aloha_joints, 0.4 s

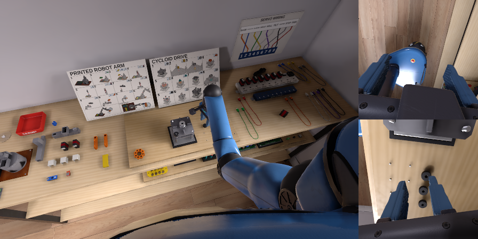R joints 8 19 80 0 -99 65, 550 -283 970, 1 0 -100, 96 29 1, 36. L joints 86 -2 115 0 -113 0, 102 548 1012, 0 1 -100, 100 -8 0, 94. Torso joints 845. Base. Head -15 57. Camera 98 -17 1758, 53 -14 -84, -26 -97 0
[1.503, -0.035, 2.009, -0.001, -1.966, -0.008, 1.00, 0.142, 0.332, 1.401, -0.003, -1.725, 1.130, 0.39, 0.845, 0.000, 0.000, 0.000, -0.259, 0.993]

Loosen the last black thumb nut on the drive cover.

[1.504, -0.035, 2.008, 0.000, -1.966, -0.008, 1.00, -0.041, 0.287, 1.600, 0.001, -1.890, 2.016, 0.39, 0.845, 0.000, 0.000, 0.000, -0.258, 0.993]
